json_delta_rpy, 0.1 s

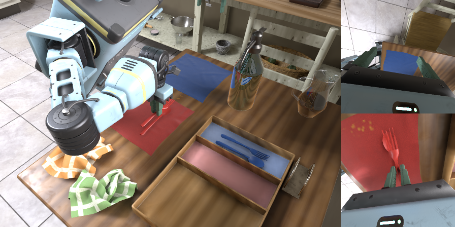R 360 -198 824, 0 -1 -100, 96 -27 0, 13. L 370 362 981, 0 0 -100, 97 -26 0, 110. Base. Camera 657 -763 1446, -28 65 -71, 92 39 0

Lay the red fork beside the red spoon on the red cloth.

{"right": {"position": {"x": -1.8, "y": 0.1, "z": -6.4}, "grip": 0.09}}
